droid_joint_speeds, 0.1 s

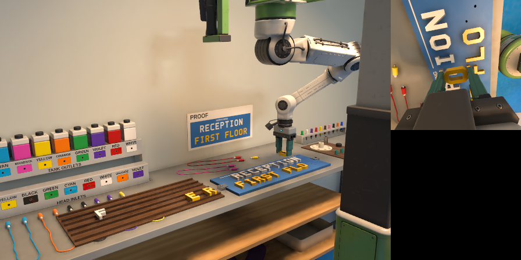R joints 107 88 -133 118 -116 55 -69, 481 -243 937, 0 0 -100, -100 -1 0, 49. Torso joints 604. Base. Camera -552 939 1406, 81 -54 -23, -56 -83 -2

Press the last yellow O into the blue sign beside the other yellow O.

[0.58, -0.02, 0.13, -0.52, 0.44, -0.07, -1.23, 0.59, 0.007, 0.000, 0.000, 0.00]
